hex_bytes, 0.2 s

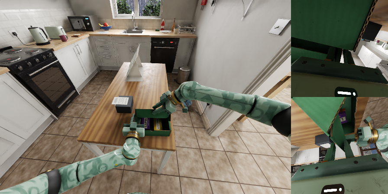R 52 422 346, -66 74 9, -10 3 -99, 27. L -56 488 350, 6 9 99, -100 2 6, 24. Base. Camera 595, 0 68 73, 100 0 0

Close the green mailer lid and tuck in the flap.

8058038058067FB7F7C418018056EB800800800C70800800800
